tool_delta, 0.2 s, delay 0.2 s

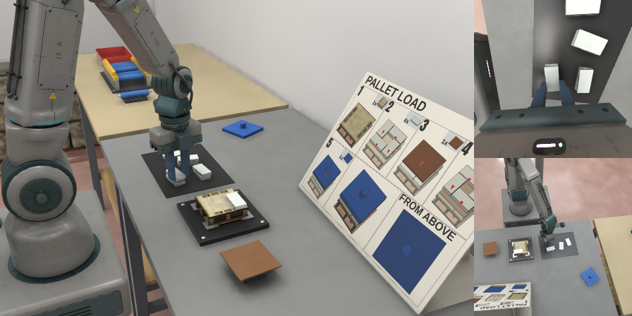R -139 520 937, 0 100 1, 80 0 59, 25. Base. Camera 552, 0 46 89, 100 0 0

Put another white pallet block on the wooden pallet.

R449492451500500509490 B500500500
